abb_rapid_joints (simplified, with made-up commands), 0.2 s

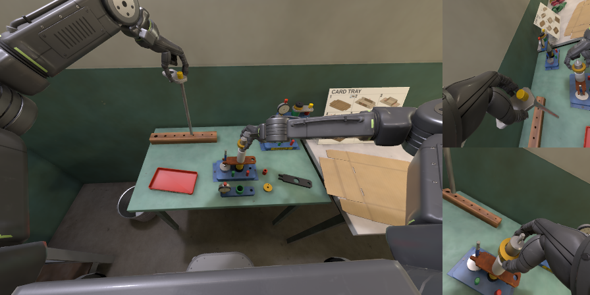R joints 100 47 -119 115 43 -44 98, 536 -121 231, 3 30 -95, 100 -1 3, 41, tips 13 9 105, 20 63 106, 6 62 105, -8 35 48, -18 35 43. L joints 107 33 -87 72 103 -69 -5, 625 112 470, -1 0 -100, -70 72 0, 35, tips 12 -14 104, 20 -62 105, 4 -62 105, -8 -36 47, -18 -35 43. Torso joints 786. Base. Head -3 50. Camera 133 -4 691, 64 -3 -77, -5 -100 0
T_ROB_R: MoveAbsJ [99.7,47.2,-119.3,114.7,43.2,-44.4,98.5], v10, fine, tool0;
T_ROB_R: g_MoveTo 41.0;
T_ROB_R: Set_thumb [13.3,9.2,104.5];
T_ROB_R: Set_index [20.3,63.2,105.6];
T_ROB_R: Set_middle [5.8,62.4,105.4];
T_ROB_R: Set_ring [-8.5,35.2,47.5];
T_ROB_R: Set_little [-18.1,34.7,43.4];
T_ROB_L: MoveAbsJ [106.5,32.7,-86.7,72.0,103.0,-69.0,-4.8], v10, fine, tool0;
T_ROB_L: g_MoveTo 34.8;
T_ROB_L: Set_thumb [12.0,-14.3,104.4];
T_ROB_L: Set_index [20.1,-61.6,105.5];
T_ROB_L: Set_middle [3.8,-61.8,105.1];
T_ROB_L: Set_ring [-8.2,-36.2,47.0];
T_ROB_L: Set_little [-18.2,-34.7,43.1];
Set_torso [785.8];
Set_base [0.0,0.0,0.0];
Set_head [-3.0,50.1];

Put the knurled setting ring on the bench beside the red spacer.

T_ROB_R: MoveAbsJ [106.9,48.6,-117.9,117.0,53.1,-46.9,92.9], v200, fine, tool0;
T_ROB_R: g_MoveTo 26.0;
T_ROB_R: Set_thumb [14.9,32.3,100.5];
T_ROB_R: Set_index [18.9,50.9,103.3];
T_ROB_R: Set_middle [5.1,51.2,102.1];
T_ROB_R: Set_ring [-8.5,35.2,47.4];
T_ROB_R: Set_little [-17.9,35.1,42.9];
T_ROB_L: MoveAbsJ [106.7,32.7,-86.7,71.9,103.1,-69.1,-4.8], v10, fine, tool0;
T_ROB_L: g_MoveTo 19.8;
T_ROB_L: Set_thumb [15.4,-52.1,90.5];
T_ROB_L: Set_index [17.8,-42.4,99.7];
T_ROB_L: Set_middle [4.3,-42.2,96.9];
T_ROB_L: Set_ring [-8.3,-35.6,46.6];
T_ROB_L: Set_little [-17.9,-34.7,43.1];
Set_base [0.0,-0.1,0.0];
Set_head [-2.9,50.1];
